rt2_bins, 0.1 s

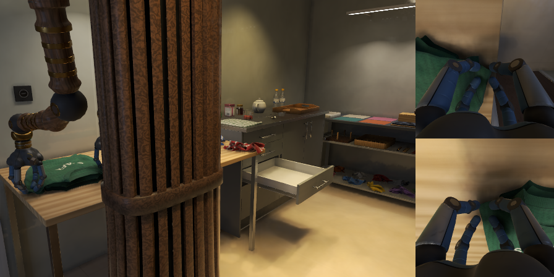R 564 -149 836, 1 0 -100, 70 71 0, 36, tips 0 -28 179, 28 0 179, 0 27 179, -28 0 179. L 579 217 830, 0 1 -100, -71 70 0, 36, tips 0 28 179, 28 0 179, 0 -28 179, -28 0 179. Base. Camera -809 517 1319, 69 -69 -22, -71 -70 0

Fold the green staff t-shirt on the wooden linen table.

0 128 128 126 128 128 128 207 128 128 128 128 128 128 128 128 128 128 128 128 128 128 126 128 128 128 209 128 128 128 128 128 128 128 128 128 128 128 128 128 128 128
